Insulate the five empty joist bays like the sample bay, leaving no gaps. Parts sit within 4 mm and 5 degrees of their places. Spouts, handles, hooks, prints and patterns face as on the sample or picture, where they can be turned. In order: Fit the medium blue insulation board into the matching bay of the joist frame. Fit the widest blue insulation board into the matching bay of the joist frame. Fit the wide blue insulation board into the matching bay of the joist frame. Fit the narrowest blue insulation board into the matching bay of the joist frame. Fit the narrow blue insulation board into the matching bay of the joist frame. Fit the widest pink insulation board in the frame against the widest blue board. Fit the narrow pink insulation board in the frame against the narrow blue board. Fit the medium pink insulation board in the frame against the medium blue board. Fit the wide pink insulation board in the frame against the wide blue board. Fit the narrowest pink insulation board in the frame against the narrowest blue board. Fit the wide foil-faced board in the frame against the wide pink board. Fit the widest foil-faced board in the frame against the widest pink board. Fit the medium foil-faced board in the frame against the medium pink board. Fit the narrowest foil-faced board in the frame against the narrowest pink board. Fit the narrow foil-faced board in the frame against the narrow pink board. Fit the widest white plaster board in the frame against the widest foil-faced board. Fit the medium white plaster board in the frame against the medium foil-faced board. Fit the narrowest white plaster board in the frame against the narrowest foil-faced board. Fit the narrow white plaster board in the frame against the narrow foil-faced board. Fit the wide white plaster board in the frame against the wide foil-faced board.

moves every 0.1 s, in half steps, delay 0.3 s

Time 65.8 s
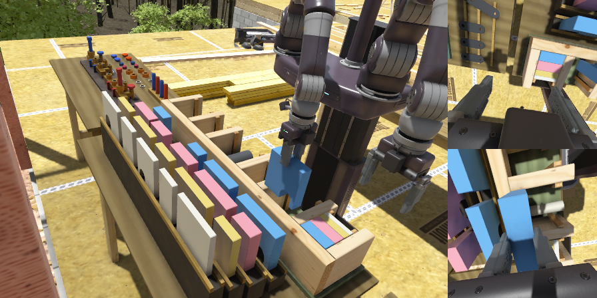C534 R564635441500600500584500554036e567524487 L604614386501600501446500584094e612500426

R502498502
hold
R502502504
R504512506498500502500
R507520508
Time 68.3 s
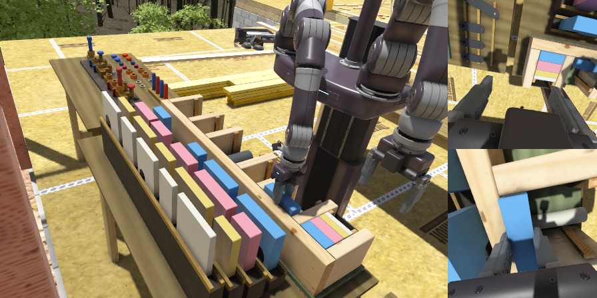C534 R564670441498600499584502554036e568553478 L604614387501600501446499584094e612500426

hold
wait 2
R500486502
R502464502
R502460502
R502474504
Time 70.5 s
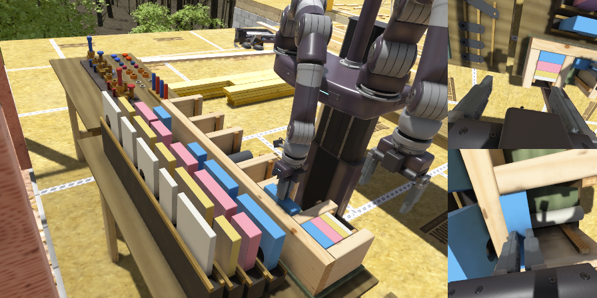C534 R565667440499600499584502554013e568551478 L604614387501600501446499584094e612500426

R500508502
R500506502
R500508504
R500508504
hold
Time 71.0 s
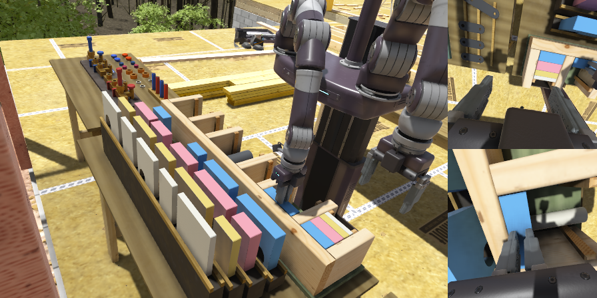C534 R565671440499600499584502554013e568554478 L604614387501600501446500584094e612500426

hold
R498490504 L488506507500510500500
R492472507500500500540 L473518514500522500464
R471454514500500500540 L449532523500540500500
R446446526500500500527 L432544533500556500500
R422448537 L422552539500564500500
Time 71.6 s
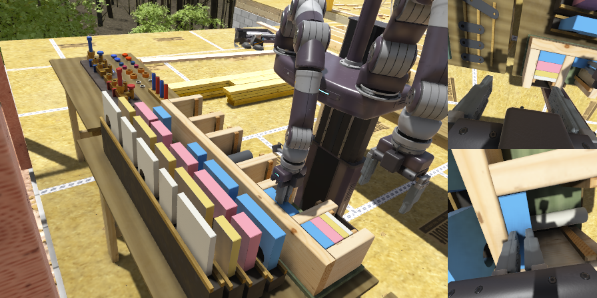C534 R565671441499600499584501554013e568554478 L603615387501600501448499585094e612500426

R409458544 L418554540498566502500
R401466547502500500500 L418554540498566502500
R401474547 L420554537500566502500
R401476547 L422556539500566502500
R401478547 L420556539500566502500
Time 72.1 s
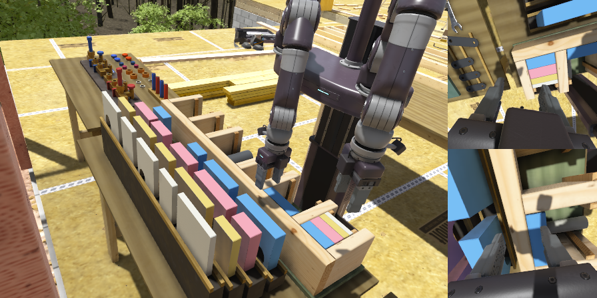C534 R549659447499600499584501554058e557542482 L586627394501600501493499600058e599508424

R403480545 L418554540498568502500
R413484542502500500500 L420554539498568502500
R436486532 L424552537500564504500
R459490521 L430546533500556504500
R483494511 L449534523500542502500
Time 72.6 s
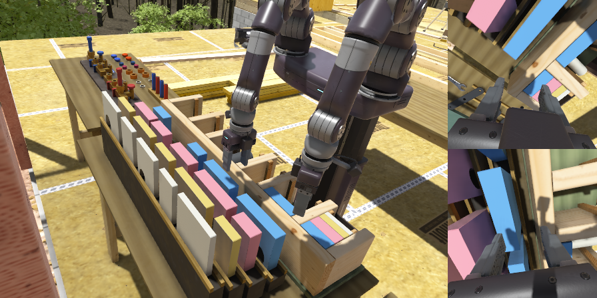C534 R523653458500600499584501554058e540536491 L565642403501600500551499586058e582520425

L469520516500528502500
R502498502 L487508509
hold
hold
hold
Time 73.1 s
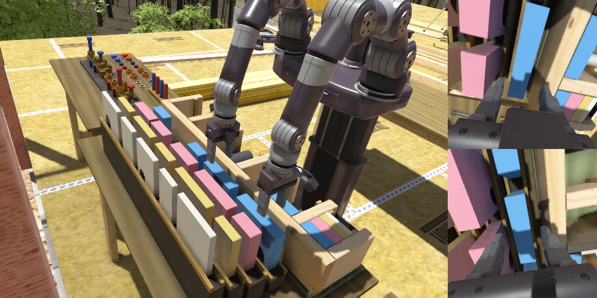C534 R513652463500600500584500554058e534535494 L550652409501600501582499557058e571531428

hold
hold
L502498504
L502496504
hold
hold
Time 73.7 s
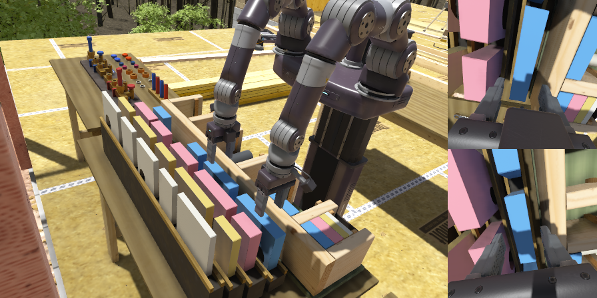C534 R513652463500600500584500554058e534535494 L549653410500600501584500555058e570531428

hold
R500528498 L494530506500502498500
R501558492 L489560509
R502568494 L490570507
R500558496 L496560504
R500538502 L502538504
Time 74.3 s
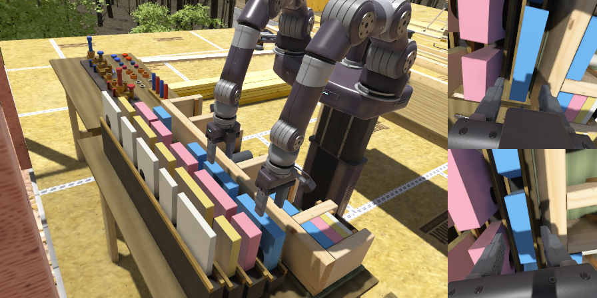C534 R513654463500600500584500554058e534537493 L548655410500600501584499555058e569533428

R502518504498500500474 L502516504498500502474
L502502502
R502500504
hold
R500496502 L500496502
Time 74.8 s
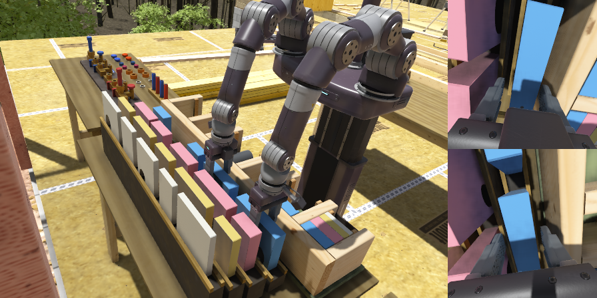C534 R513666461500600501584500554058e533549491 L547668411501600501584499554058e566545427

R500482502500500500494 L500482502500500500494
R502462504 L502462504500498500500
R509430507 L507430508500494500500
R517406513 L511404511500490498500
R521392519 L515388515500486498500
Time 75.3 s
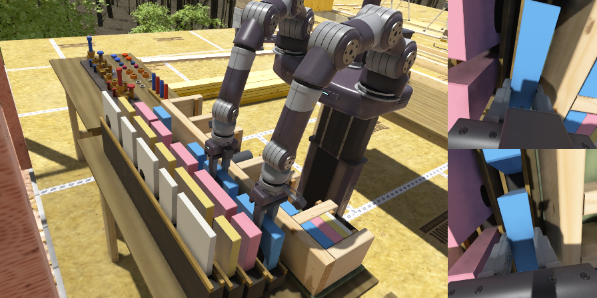C534 R513666462500600500584500554036e533548491 L547667411500600500584499554036e566544427

R524396524 L517386519500482500500
R526414530 L520394529502472500500
R529440540 L523406543502462498500
R528468566 L520432561502448498500
R526486592 L515458577502438500500
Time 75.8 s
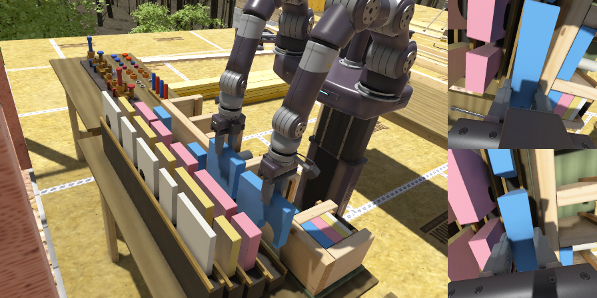C534 R517643465499600500584501554036e538527497 L550643413500600499578500563035e573522433

R513496609 L506480588502432500500
R498498614 L498492592502430500500
R482500613 L488498593502428500500
R469500610 L482500591502428500500
R461498609 L478500590502428500500
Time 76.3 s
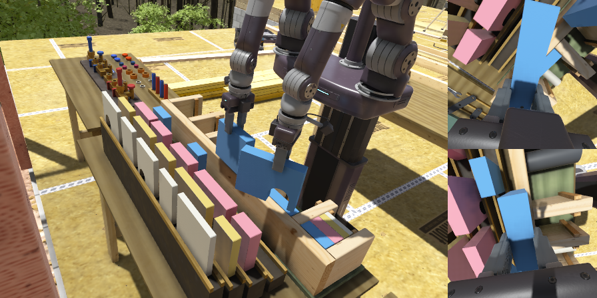C534 R523635483500600499584500554036e540514507 L554628429500600500540500591035e578507445

R459498607 L476500590502428502500
R455498605 L474498590502428502500
R451500604 L472498588504428502500
R451500604 L468498586504428502500
R447498602 L466500586502428502500
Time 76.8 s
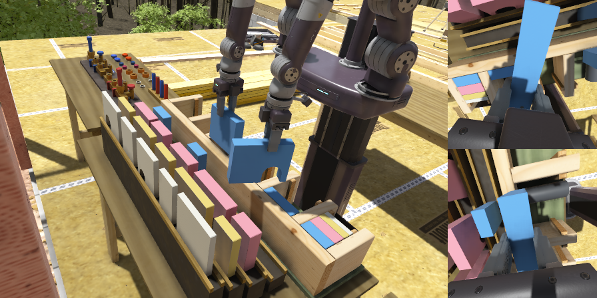C534 R516635509501600499584500554036e532511524 L549628449501600499483501599035e574506460

R445498600 L466500584502428500500
R445498600 L464498585504428502500
R445500600 L464498585504428502500
R440498598 L463500583502428502500
R440498596 L461506581502428500500
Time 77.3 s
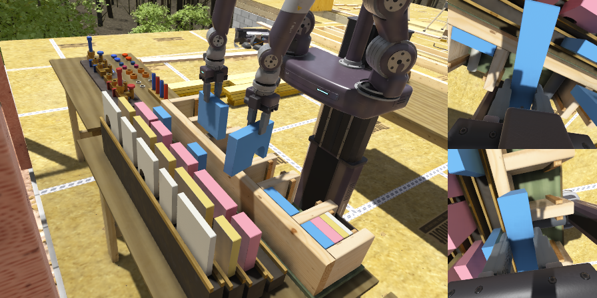C534 R503635535500600499584500554036e522511542 L541628471500600499427500568035e570508474

R440498596 L461514581502428500500
R440498598 L461520581502430502500
R440498596 L461524579502430502500
R444498592 L463524575502434502500
R449498582 L468522568502440500500
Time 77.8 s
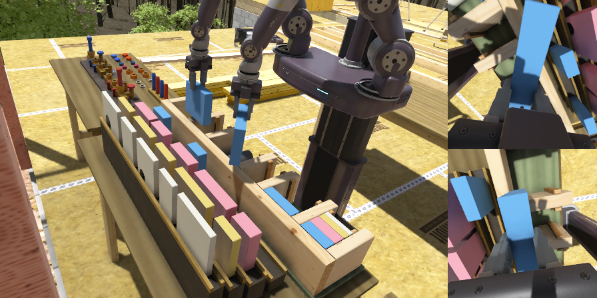C534 R486635563500600499584500554036e516515560 L529629494500600499400500504035e566513487

R462498561 L477516550502454502500
R476498538 L486510531502470502500
R489496517 L495504514502486502500
hold
hold
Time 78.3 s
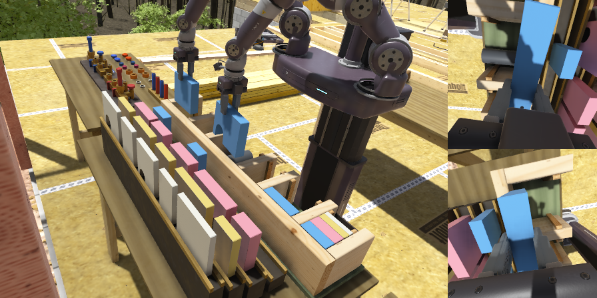C534 R472635585501600500584500554036e512522572 L520635512500600499413500451035e561523497

R504498500
L502498500
hold
hold
L504498496
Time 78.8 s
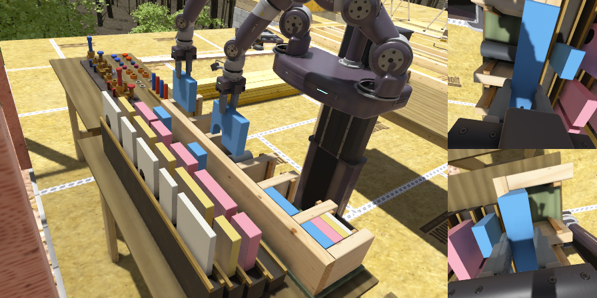C534 R470635587500600500584500554036e511522573 L519636514499600500416499446035e560524498

hold
L504498498
hold
R504498500
R506502500 L506500498498498498500
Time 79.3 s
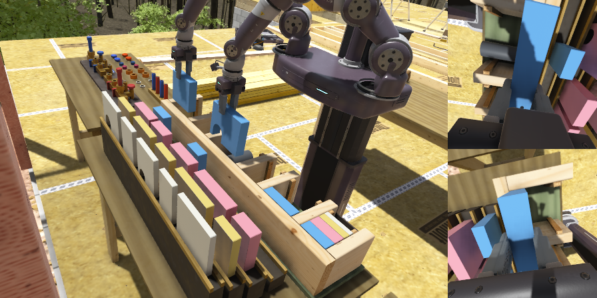C534 R470635588500600500584500554036e511522573 L519636514499600500416499446035e560524498

R506512498 L508506493498498496500
R506518498 L509510491
R504520498 L506512494
R504522500 L504516498
R504524500 L504518500
R502532498 L504522500
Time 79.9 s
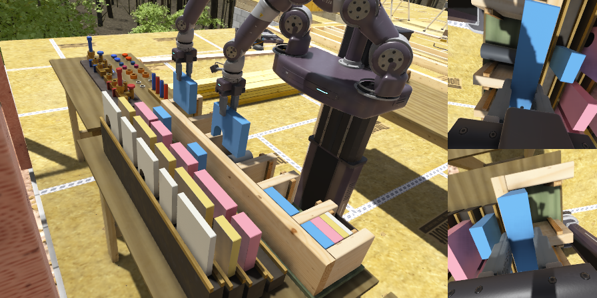C534 R471637587500600500584500554036e511524573 L519637513501600499416500445035e560525498

R502544496498500502500 L502524500
R500556496 L502532498
R500564496 L500546496
R500568496 L498558496
R502570496 L498566496
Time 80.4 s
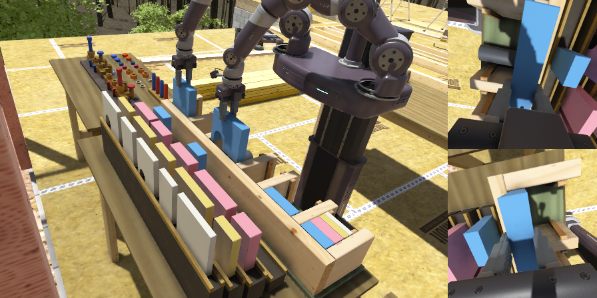C534 R471644587500600500584500554036e508530574 L520642512501600499416500445035e558530499

R502566496 L500568496
R504560498 L502570496
R504548498 L502564498
R504534498 L504556500500498502500
R504520498500500500512 L504544500
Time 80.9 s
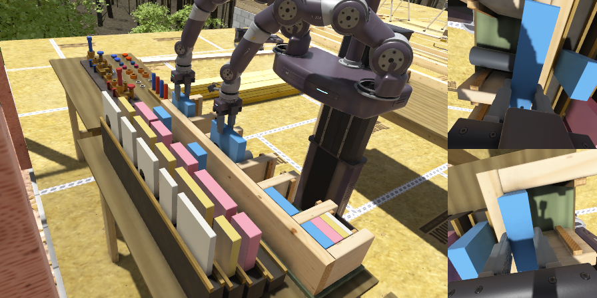C534 R470662587499600500584501554036e504545575 L519657512502600499416501445035e554542500

L504532500
L504518498500500500513
L504508498
L502500500
hold
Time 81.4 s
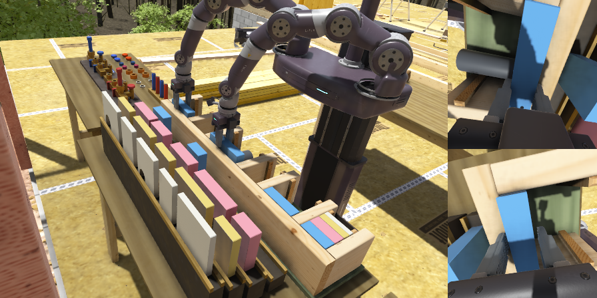C534 R470670587500600500584501554048e503552576 L519670512501600499417500445035e553553500

R508484495
R513464485
R515458483 L506492494
R509472491 L513482485
R506490498500500500465 L517472479
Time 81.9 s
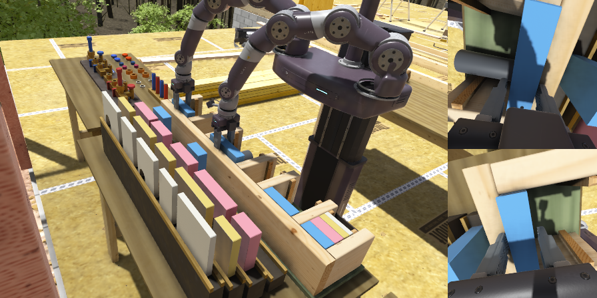C534 R470670586499600500584501554048e503551576 L519671512501600499417500445048e552554500

L516470477
L513476481
L509486489
R504502500 L508492497500500500464
R504508500
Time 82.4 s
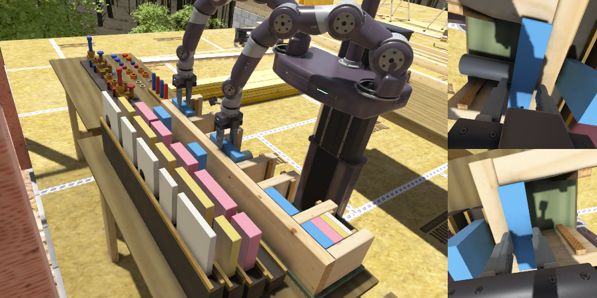C534 R472664584499600500584501554018e504545574 L521667508501600499417500445048e553548498

R504514500
R502516500
R502518498 L502504500
R502520498 L502512500
R502518500 L502518500
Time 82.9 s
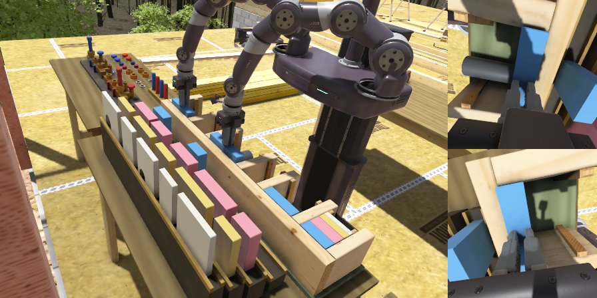C534 R472666584499600500584501554013e504547574 L522665507501600499417500445012e553546497

R502514500 L502520498
R502510498 L502524498
R502506498 L502524500
R502504500 L504520500
L504514500
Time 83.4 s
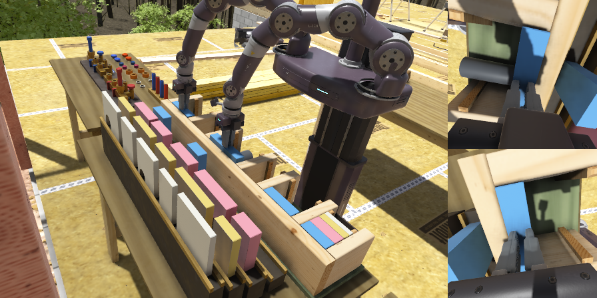C534 R472670584499600500584501554013e503551575 L522668507501600499417500445012e553549498

L504510500
L504510500
R502502498 L502512500
L502512500
L504510498
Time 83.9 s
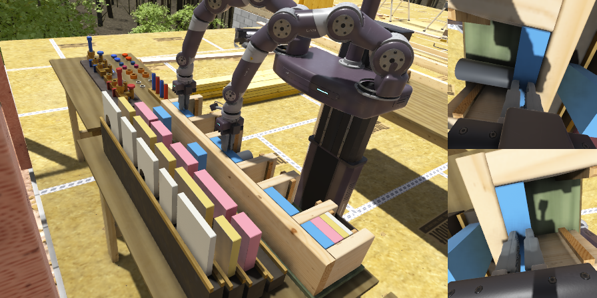C534 R472671584499600500584501554013e503552575 L522672507501600499417500445012e552552498

hold
hold
R500486496 L504494498
R495466490500500500540 L498474494498500500540
R480444469500500500540 L477448484500502500540
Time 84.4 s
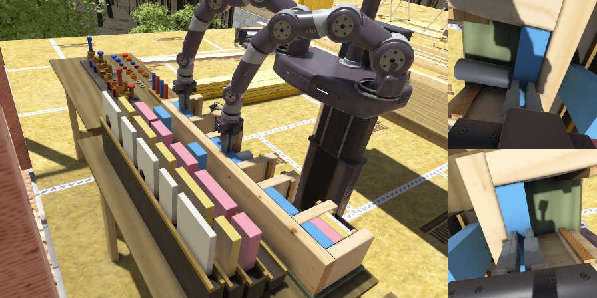C534 R472671584499600500584501554013e503552575 L522672507501600500417500445012e552553498

R468434446500500500540 L458432471500502500528
R453440429 L437434460
R444450420 L423444453
R442462418 L421460451
R447470425500500500500 L425468455
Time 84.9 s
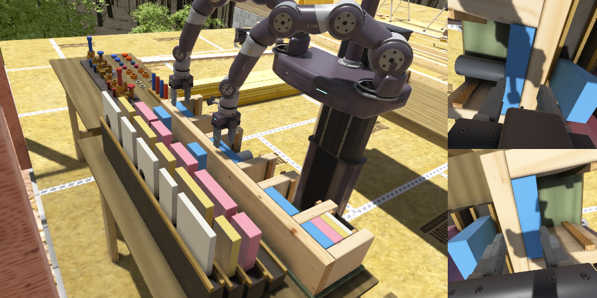C534 R468662579499600500584501554059e502544570 L517664504501600499416500445055e552547495

R464480446 L446478468
R480486465 L469484480498500502500
R493490484 L487492493
L500496498
R504498500
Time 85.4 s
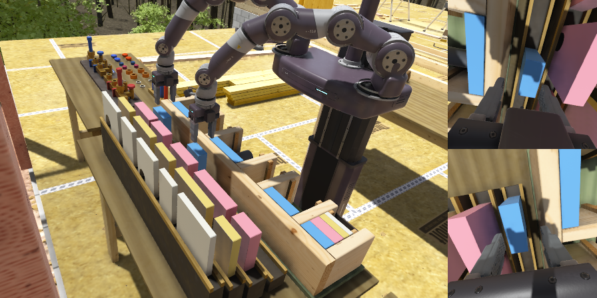C534 R454653559500600501584500554059e499541556 L498654493502600499416501445058e548548486

hold
hold
hold
R498526498 L500528496
R496554498500500498500 L498556496
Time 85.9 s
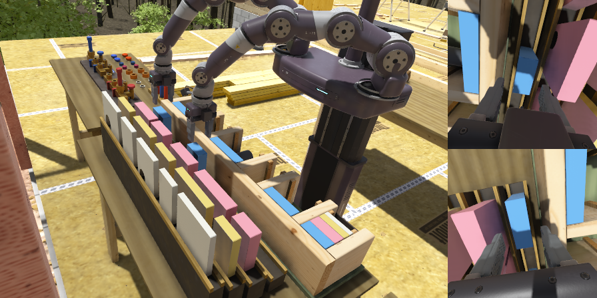C534 R453652557499600500584500554059e499542555 L496653492501600498416500445058e547549485

R498566498 L500568496
R500558498 L500560498
R502538500 L504540498
R504516500 L504518500
R506502500
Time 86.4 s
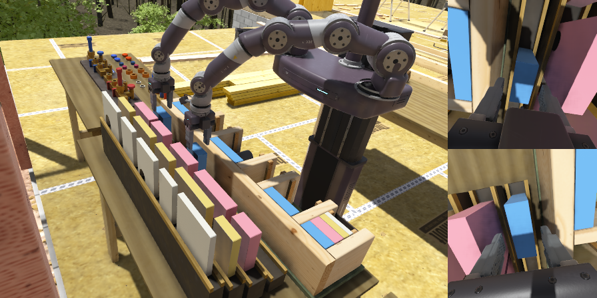C534 R452661557501600500584499554059e497551555 L495662491501600498416500445058e546559485

hold
hold
R502498500500500500474 L504498498500500500474
hold
R502498500 L504498500
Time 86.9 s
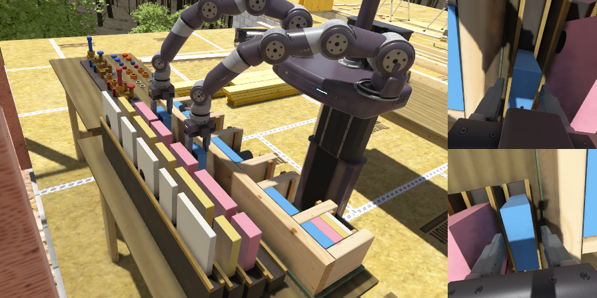C534 R452667557501600500584499554059e497556555 L495668491501600498416500445058e546564485

hold
R504496500 L504496500
R504482500500500502494 L504484500500500500494
R504464498 L504466498
R512436497 L514440495
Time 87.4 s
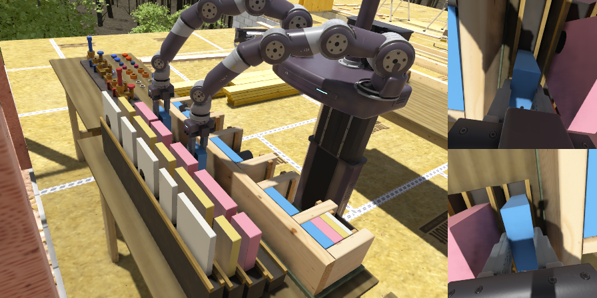C534 R452667557501600500584499554036e497556555 L495668491501600498416500445036e546564485

R526414494 L525418490
R536400494 L537406485
R542398491 L545404483
R544410491 L547410483
R547428491 L549422483
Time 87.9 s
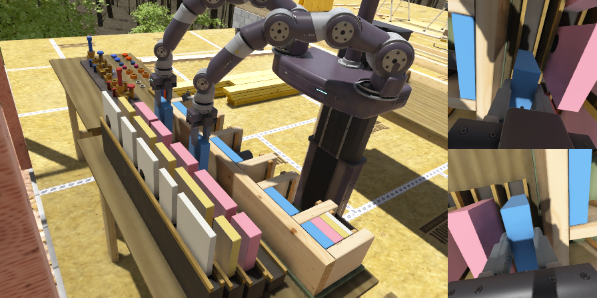C534 R454653556499600500584501554036e499543555 L498655490500600499416499445036e547551485

R563456486 L559448476
R585480482 L574474469
R601492479 L590492464
R607494479500500498500 L600496461
R603496479 L601498459
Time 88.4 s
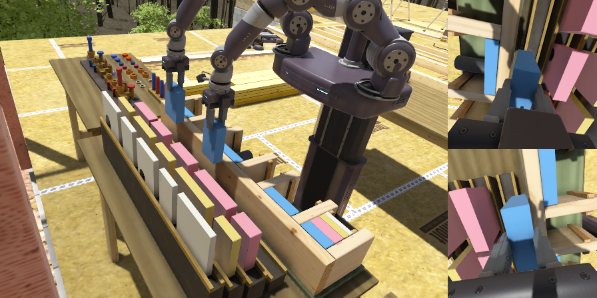C534 R468635554499600500584501554036e508522553 L511636485500600499416499445036e555527482

R591498482 L599498459502500498500
R565500488 L592500462
R542500493 L580500467
R522498497e506498498 L559500476e511482483
Re508500499 L537498485500500500500
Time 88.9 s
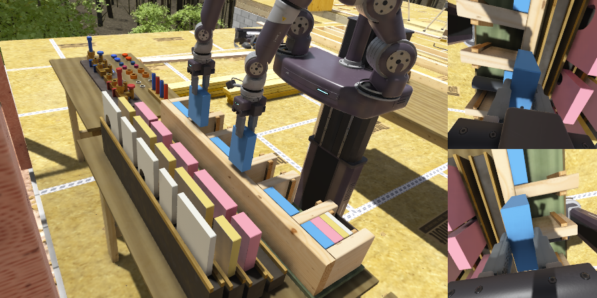C534 R492634549500600500584500554036e518513550 L536636475500600500416500445036e564516476

R502498500 L520498493
hold
hold
hold
R504510498 L504510502
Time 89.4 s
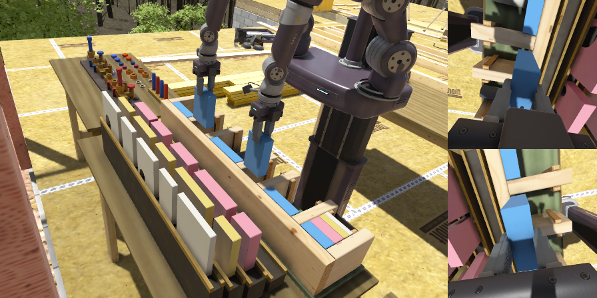C534 R496635548500600500584500554036e521512549 L546636471501600500416501445036e568512472

R504522498 L504520504500500498500
R502526500 L504524504
R502522500 L502522502
R504522500 L504524500
R504526500 L504528500
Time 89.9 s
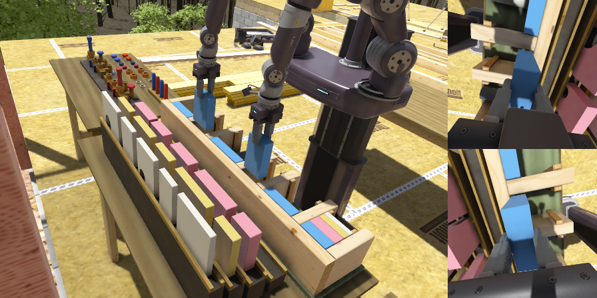C534 R496638548500600500584500554036e519514549 L546638471502600500416501445036e566514472

R504538498 L502538498
R502552498500500502500 L500550498498500502500
R500562496 L498562496
R498566496 L498566496
R498568496 L498566496
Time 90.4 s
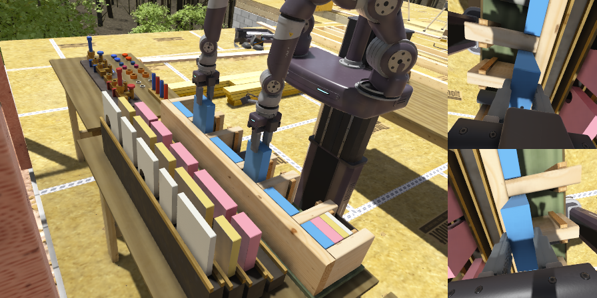C534 R495646548500600500584500554036e516520549 L546647471501600500416501445036e562520472

R500568498 L500566498
R504562498 L502560500
R504554500 L502552500
R504540500 L502538500
R504528500500500500512 L502526500498500502512
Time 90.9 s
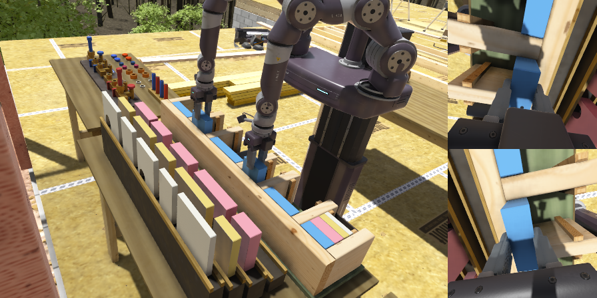C534 R494663548500600500584500554036e509535548 L546664471501600500416501445036e556536472

hold
hold
L504500500500500500500
R502494498 L504496498
R502474500e524482500 L502476498e498478498
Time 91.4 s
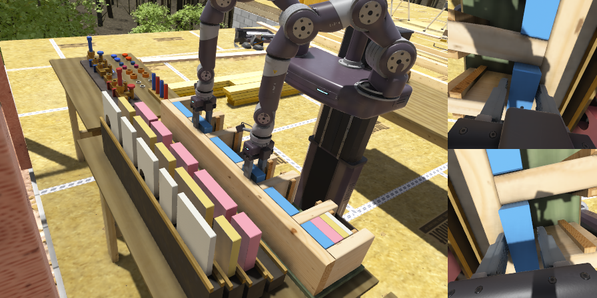C534 R495671548500600500584500554048e506544548 L545671471501600499416500445048e557545472

R502456500 L502458498
R504464500 L506466500
R506482500 L506484502
hold
L502498500
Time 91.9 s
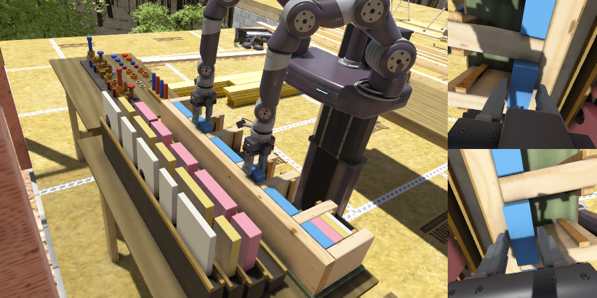C534 R494665548499600500584500554048e510540548 L545666471501600499416500445048e557541472

hold
R504498500500500502465 L504498498500500500465
hold
hold
hold
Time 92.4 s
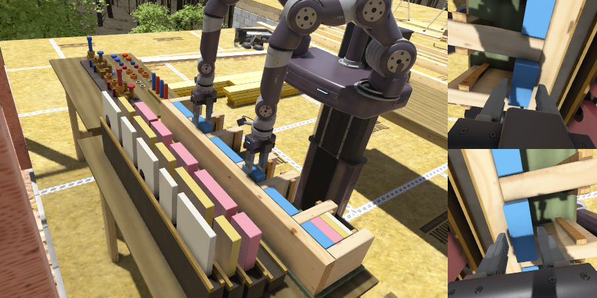C534 R495664548500600500584500554048e510538548 L546665471501600499416500445048e558539472

R502500500 L502500500
R502506500 L502508500
R502514500 L502514500
R504518500 L502518500
R504520500 L502518500
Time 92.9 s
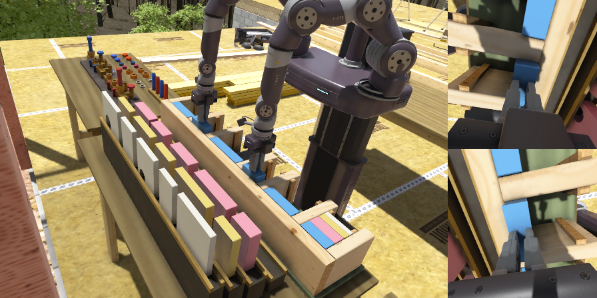C534 R495664548499600500584501554013e511538548 L546665471501600499416500445013e557539472

R502522500 L502520500
R502522500 L502518500
R502518500 L502516500
R502512500500500500500 L502510500
R502508500 L502508500
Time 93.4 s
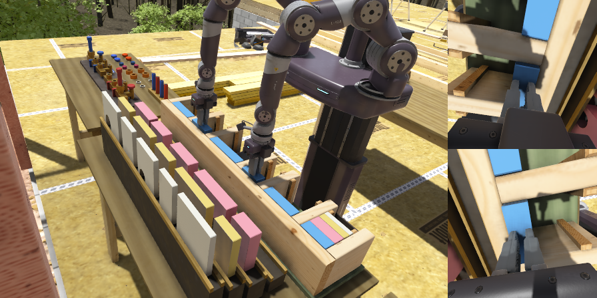C534 R495668548499600500584501554013e509542548 L546669471501600499416500445013e557543472

hold
R500490498 L500490498
R495472492500500500540 L495474492502500500540
R480456475500500500540 L478456477502500502540
R467448458500500500540 L463448462500500500530
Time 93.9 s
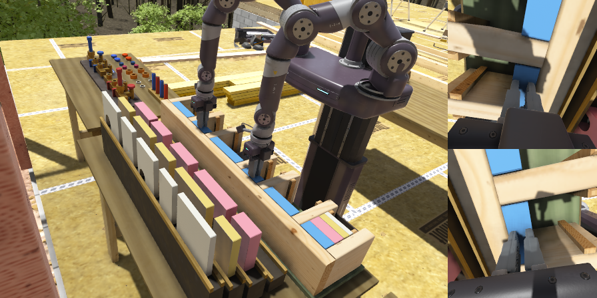C534 R495671548500600500584500554013e508545548 L546672471501600499416500445013e557546472

R452444443500500500512 L448446447500500500500
R441446434 L440446438
R435450428 L433448434
R435452428 L431450434
R433454426 L431454432
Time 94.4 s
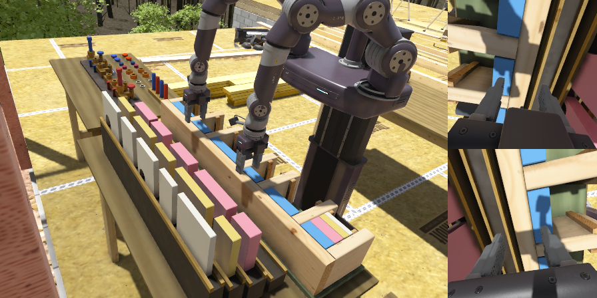C534 R488660540499600500584500554058e510537543 L538661464501600500416500445058e555536466

R433458426 L431458432
R437464428 L433462434
R441468434 L438468440
R454476449 L453478453
R472484468 L472486470
